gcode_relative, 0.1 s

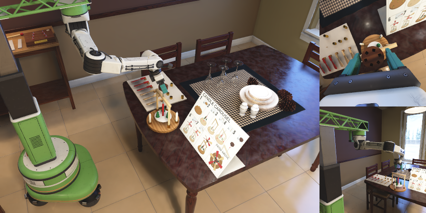R 688 -348 283, 34 -9 -94, -25 -97 0, 72. Base. Camera 30 -1498 1264, 37 67 -65, 88 -48 0

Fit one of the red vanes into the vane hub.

G91 G1 X0.7 Y4.2 Z11.8
